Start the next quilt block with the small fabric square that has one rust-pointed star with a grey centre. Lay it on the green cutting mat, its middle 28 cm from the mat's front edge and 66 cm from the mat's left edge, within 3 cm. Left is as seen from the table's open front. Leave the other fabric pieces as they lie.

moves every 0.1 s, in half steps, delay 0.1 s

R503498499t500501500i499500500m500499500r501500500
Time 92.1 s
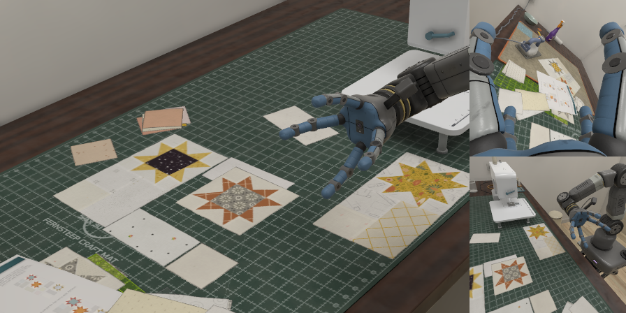C531 R522636484426507433433506574126t500427623i572500623m500572623r428500623e596601471

R499504509503502495500t500512500i488500500m500488500r512500500
R492512525507506488500
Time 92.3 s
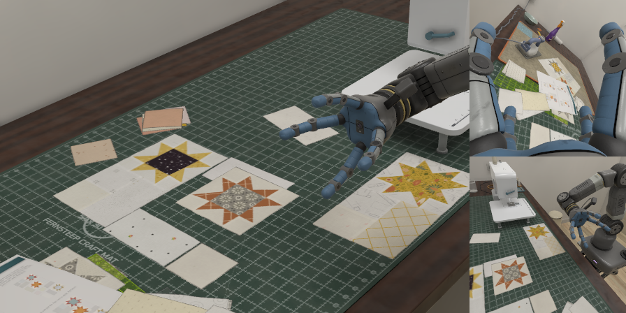C531 R522637485426508433434506575125t500431624i569500624m500569624r431500624e596601471

R484524542512510479500t500510499i490500499m500490499r510500499
R479532555516514473500t500507499i490500499m500490499r510500499
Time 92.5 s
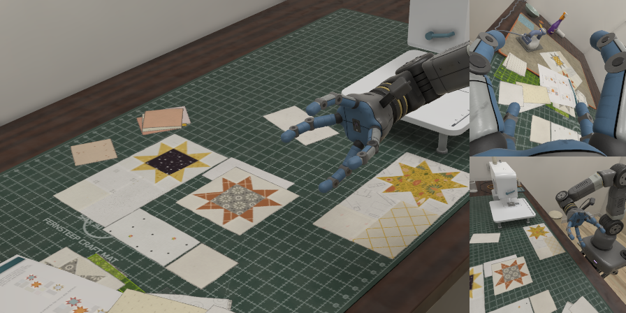C531 R521639488425514436436507576110t500438624i561500624m500561624r439500624e596602472

R476538563520516467500t500506500i489500500m500489500r511500500
R475540564521518466500t500505500i488500500m500488500r512500500
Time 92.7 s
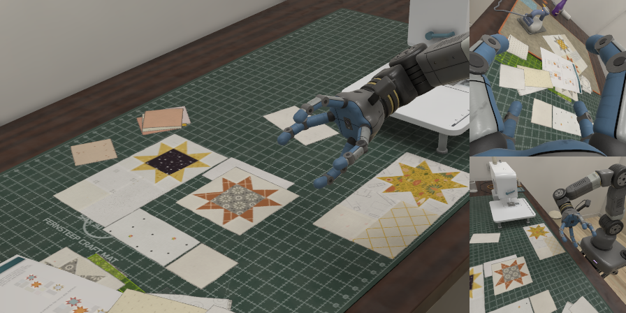C531 R517644496424530443442509581098t500443623i554500623m500554623r446500623e594603475

R475540564521520466500t500506500i488500500m500488500r512500500
R475540564521520466500t500507500i488500500m500488500r512500500
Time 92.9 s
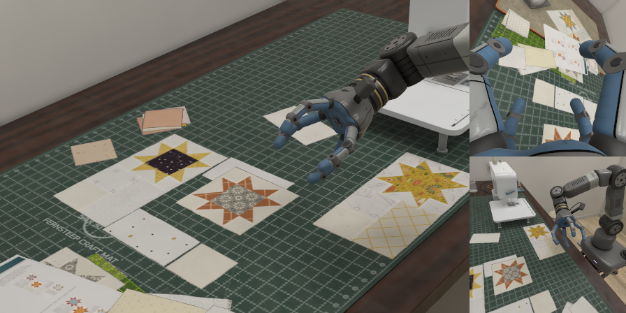C531 R514649503425544451450510586088t500446623i547500623m500547623r453500623e592604477

R476540563521522466500t500508500i488500500m500488500r512500500
R476540560521522468500t500508500i488500500m500488500r512500500
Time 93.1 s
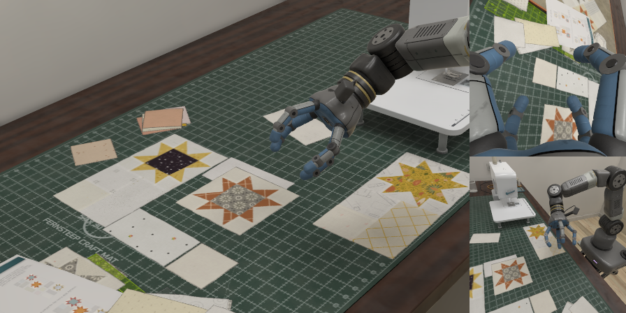C531 R511654510428557461458509590076t500451623i541500623m500541623r459500623e590605479

R477540558521522468500t500509500i488500500m500488500r512500500
R476542556521522468500t500511500i495500500m500495500r505500500
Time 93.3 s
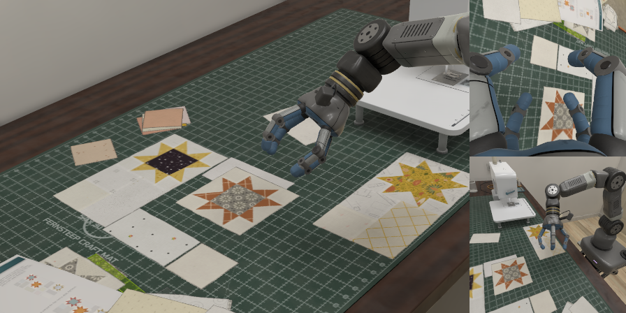C531 R508659517433568472466506594064t500456623i534500623m500534623r466500623e587606481

R477542554521522468500t500512500i495500500m500495500r505500500
R478540552523524469500t500512500i496500500m500496500r504500500
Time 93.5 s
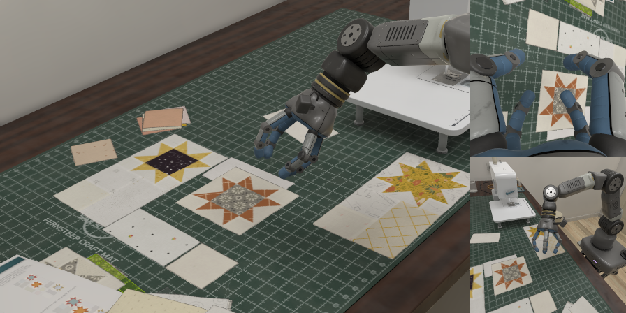C531 R506663522438576480473503596056t500462623i531500623m500531623r469500623e585607482

R478540552525524470500t500504499i491500498m500491498r509500498
R479540550523524469500t500514495i475500490m500475490r525500490
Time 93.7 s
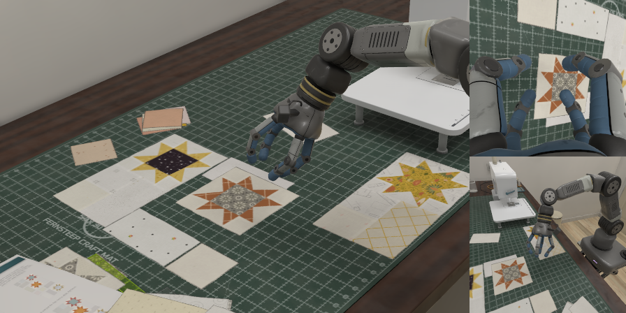C531 R502669530448585495483495598045t500470623i528500623m500528623r472500623e579610484

R480540549524524472500t500505499i493500498m500493498r507500498
R481538547523522474500t500513496i486500494m500486494r514500494
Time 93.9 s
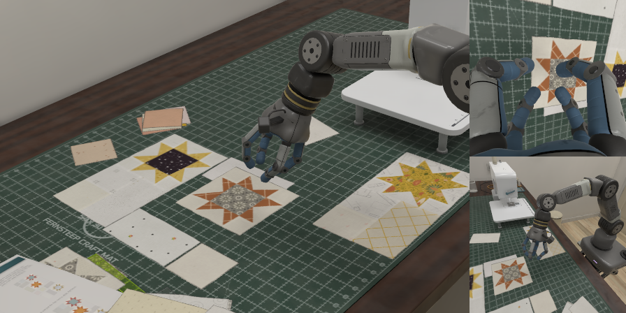C531 R500673534455589504489490599028t500475621i516500619m500516619r484500619e576612485

R485530537520518479500t500496503i513500505m500513505r487500505
R491524527516514484500
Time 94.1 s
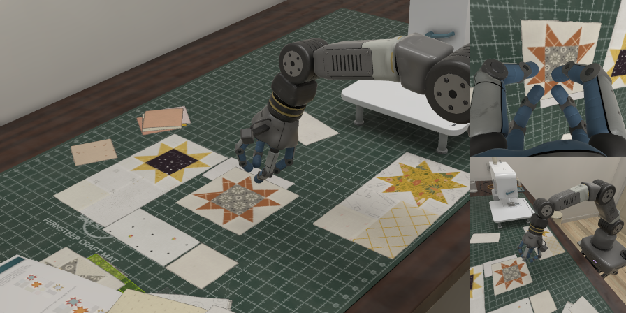C531 R498678540466593516497481598021t500479620i514500619m500514619r486500619e569618487

R496514514511510490500
hold
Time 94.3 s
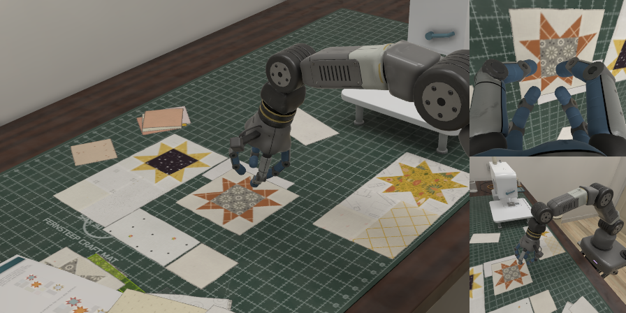C531 R497680542470593521499478598036t500474623i523500622m500523622r477500622e568619488

hold
hold
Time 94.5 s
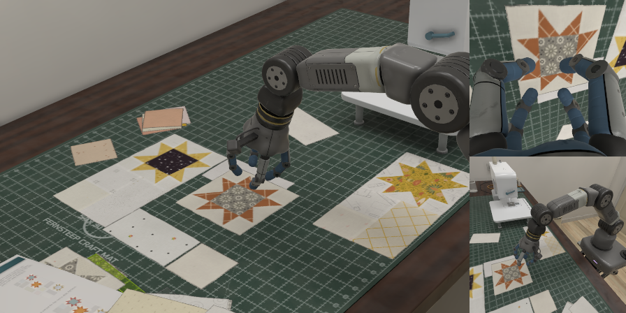C531 R497680542471593522501477597040t500473623i527500623m500527623r473500623e567620488

Ri501500500m500501500r499500500
hold
R504496500
hold
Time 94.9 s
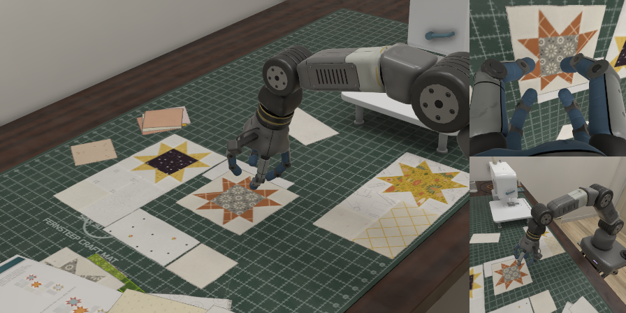C531 R497680542471593522500477597042t500473623i527500623m500528623r472500623e567620488

hold
hold
R500508500
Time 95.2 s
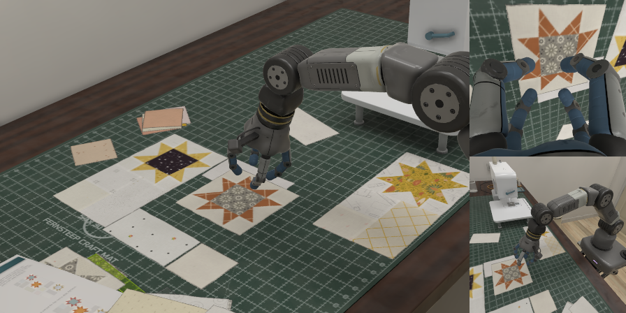C531 R497680542471593522500477597042t500473623i528500623m500528623r472500623e567619488

R496526502
R493544503
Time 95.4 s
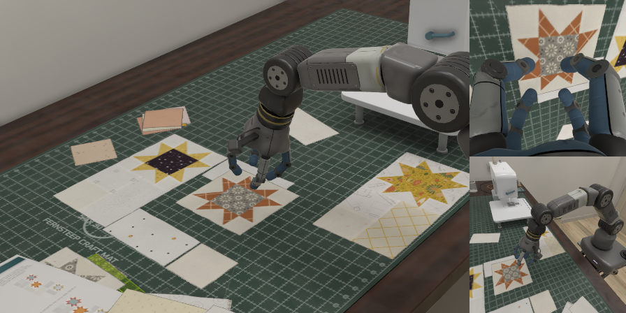C531 R497682542471593522500477597042t500473623i528500623m500528623r472500623e566620488

R493556503498502499500
R496554502
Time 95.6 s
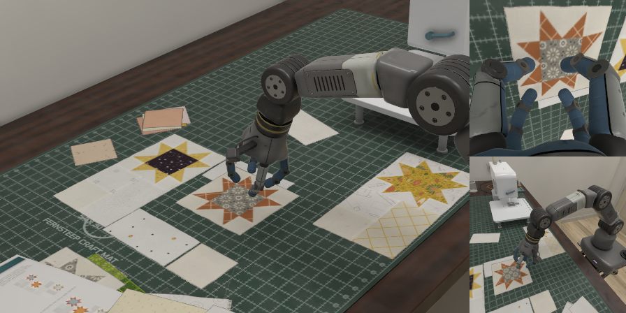C531 R496686543471593522500477597042t500473623i528500623m500528623r472500623e566621489

R499544502
R500530500
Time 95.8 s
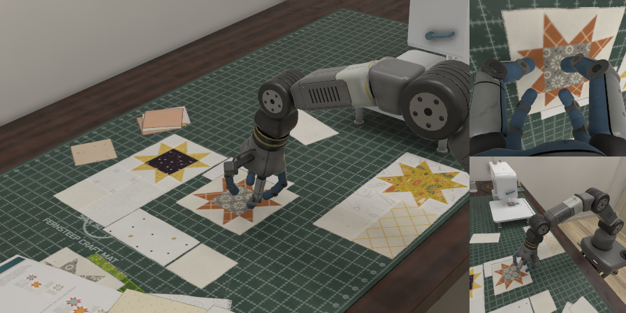C531 R495694543472593522501478597042t500473623i528500623m500528623r472500623e563624490

R503514499
R503508499
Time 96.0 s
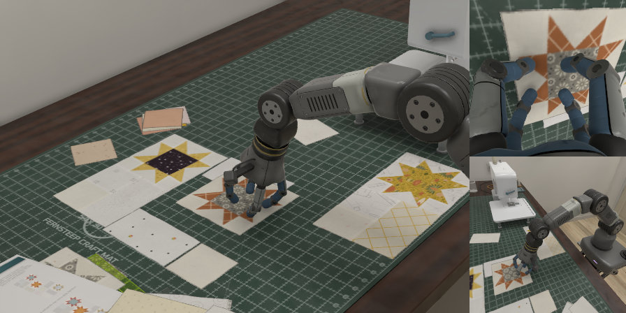C531 R495697543472593522501478597042t500473623i528500623m500528623r472500623e563625490

R503506499
R503506499
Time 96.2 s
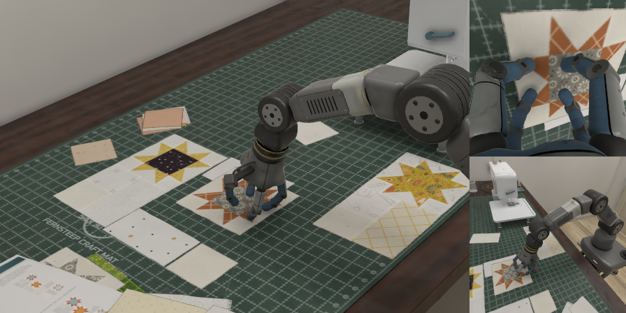C531 R495697543472593522501478597042t500473623i528500623m500528623r473500623e563625491

R503506499
Rt500499500
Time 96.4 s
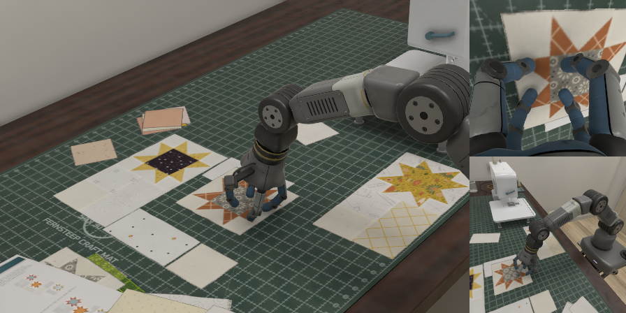C531 R495698543472593522501478597041t500473623i528500623m500528623r473500623e563625490

hold
R511506493498502499500r498500501
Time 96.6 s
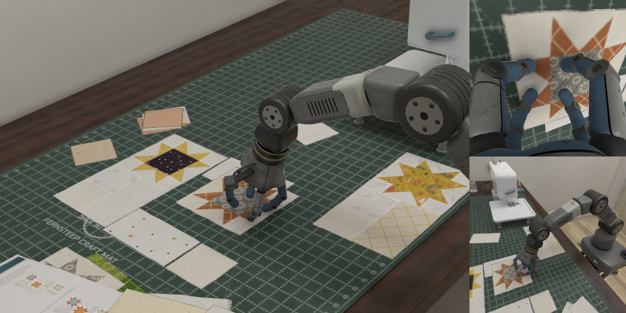C531 R495698543472593522501478597041t500473623i528500623m500528623r474500622e563625491

R524506479
R534504467497502498500t500497501r496500502
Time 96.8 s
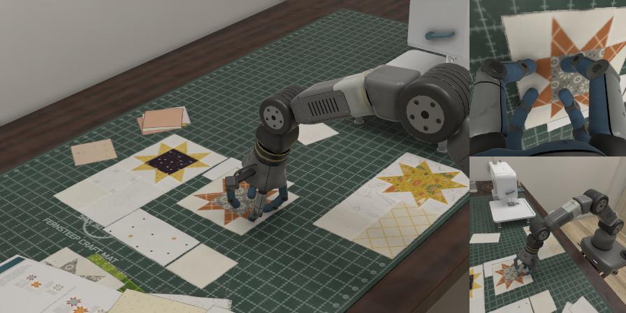C531 R496698542472594522502478598040t500475622i528500623m500528623r475500622e563625490

R541504459498502496500r494500502
R539504463498504496500t500495502
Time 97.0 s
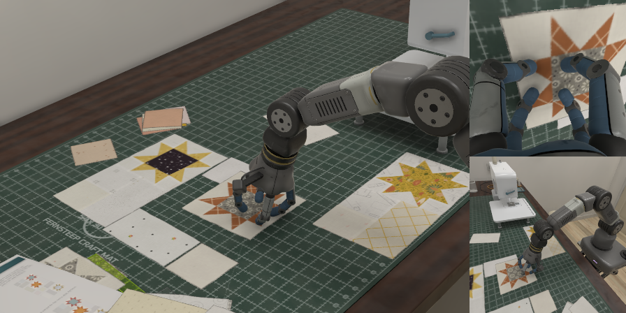C531 R500698538473594521503479598040t500475622i528500623m500528623r476500622e565621488

R535504469r493500502
R524506479t500495502r492500503
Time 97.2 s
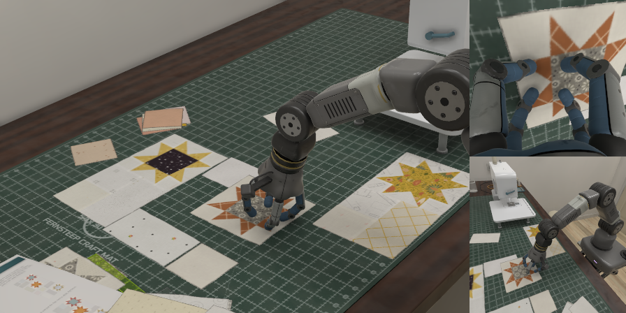C531 R503698534474594521504479598040t500474622i528500623m500528623r475500622e568618486

R513506489t500495502
Rt500494502r492500503
